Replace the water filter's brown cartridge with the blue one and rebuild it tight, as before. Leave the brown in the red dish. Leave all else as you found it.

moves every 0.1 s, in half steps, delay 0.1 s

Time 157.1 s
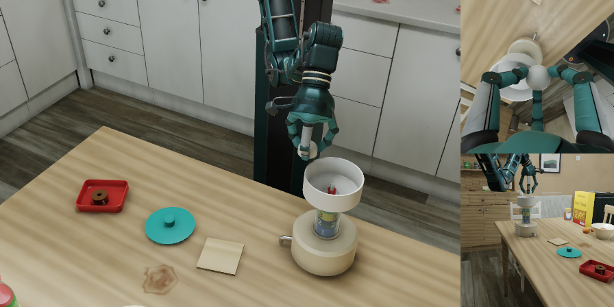C539 R543674471500600500530500595037t500475652i524514652m476514652e535660536

R569520459500494498500
R551520471500496500500
R528514483
R511504494498498500500
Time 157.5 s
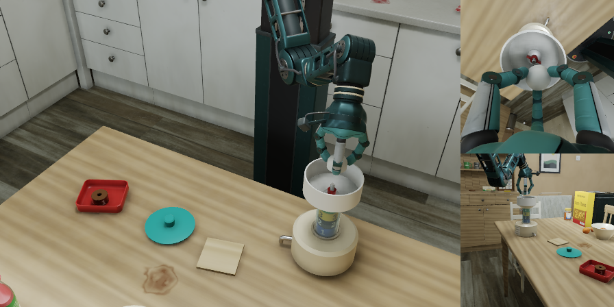C539 R556677463500600501526499597037t500475652i524514652m476514652e541655532

hold
hold
hold
hold
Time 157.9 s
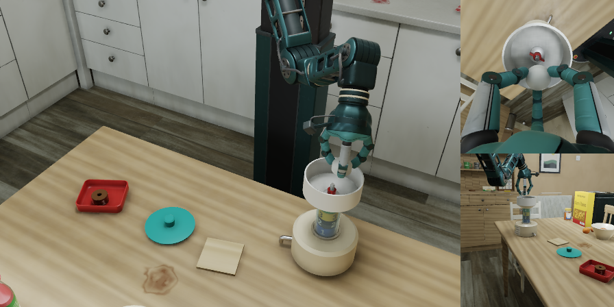C539 R559679462500600500525500597037t500475652i524514652m476514652e542654531

hold
hold
R483502495
R471510490
R479528494
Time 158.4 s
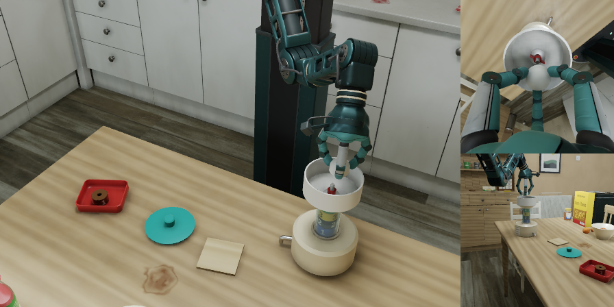C539 R557679461500600500525500597037t500475652i524514652m476514652e541655531

R492542498
R500538500
R500526500t500518492i476487487m524487487
R500520500
